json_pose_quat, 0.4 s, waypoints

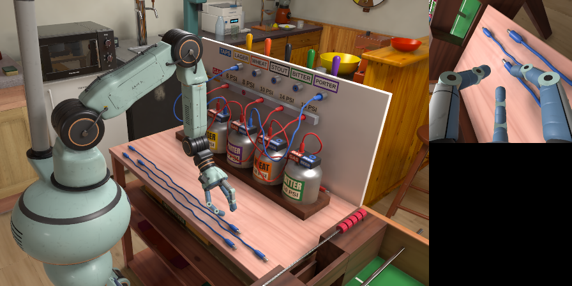R 364 -232 70, -2 -78 -62, -11 62 -77, 36, tips 0 -26 147, 22 13 146, -23 13 146. Base. Camera -305 -945 844, 57 67 -47, 78 -63 3
{"arm": {"position": [0.364, -0.232, 0.070], "rotation": [0.036, 0.046, -0.900, 0.432], "gripper": 0.036, "thumb": [0.000, -0.026, 0.147], "index": [0.022, 0.013, 0.146], "middle": [-0.023, 0.013, 0.146]}, "base": [0.000, 0.000, 0.000]}

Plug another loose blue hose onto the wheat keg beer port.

{"arm": {"position": [0.362, -0.241, 0.045], "rotation": [0.043, 0.029, -0.904, 0.425], "gripper": 0.037, "index": [0.023, 0.013, 0.146]}}
